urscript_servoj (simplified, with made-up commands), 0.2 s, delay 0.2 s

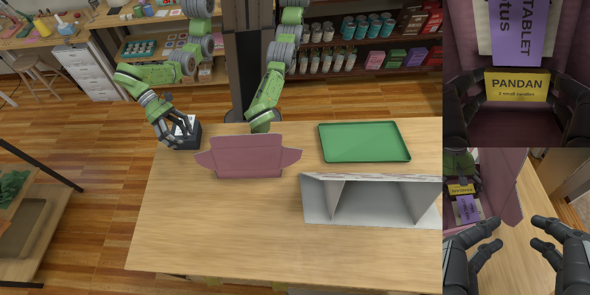R joints 20 18 69 39 89 -123 54, 668 -219 235, 49 58 -64, 87 -34 36, 40, tips 18 -28 146, 18 28 146, -18 28 147, -18 -28 146. L joints -17 31 58 9 42 -122 60, 621 34 25, 0 0 -100, -100 -2 0, 81, tips 18 50 147, 18 -47 147, -18 -47 146, -18 49 147. Torso joints 636. Base. Camera 1100 19 829, -54 -15 -83, -5 99 -14
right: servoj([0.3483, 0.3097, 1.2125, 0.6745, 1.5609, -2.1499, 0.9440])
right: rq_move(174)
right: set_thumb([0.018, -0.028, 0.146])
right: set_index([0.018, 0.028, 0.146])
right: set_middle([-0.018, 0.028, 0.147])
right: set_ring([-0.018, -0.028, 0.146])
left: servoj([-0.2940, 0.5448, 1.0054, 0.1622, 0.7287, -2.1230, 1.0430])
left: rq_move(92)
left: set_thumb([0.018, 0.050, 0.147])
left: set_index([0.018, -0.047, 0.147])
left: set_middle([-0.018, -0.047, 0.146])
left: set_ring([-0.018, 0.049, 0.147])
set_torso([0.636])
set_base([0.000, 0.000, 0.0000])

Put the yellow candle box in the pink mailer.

right: servoj([0.3480, 0.3107, 1.2113, 0.6739, 1.5605, -2.1493, 0.9433])
right: set_thumb([0.018, -0.027, 0.146])
right: set_index([0.018, 0.027, 0.146])
left: servoj([-0.2938, 0.5411, 0.9899, 0.1710, 0.7178, -2.1036, 1.0315])
left: rq_move(74)
left: set_thumb([0.018, 0.055, 0.147])
left: set_index([0.018, -0.053, 0.147])
left: set_middle([-0.018, -0.054, 0.146])
left: set_ring([-0.018, 0.055, 0.146])
